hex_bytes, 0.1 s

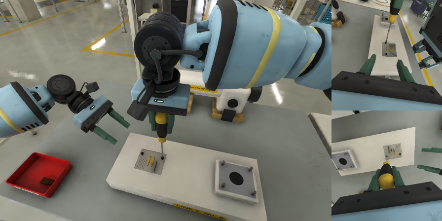R -9 301 248, -1 100 1, -98 -1 19, 29. L -145 390 299, 77 52 -35, -41 -1 -91, 59. Base. Head 6 45. Camera 527, 0 70 71, 100 0 0

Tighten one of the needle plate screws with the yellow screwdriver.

7FD7FC8037F27FBAD5FF3800800800800800800772800800800800800
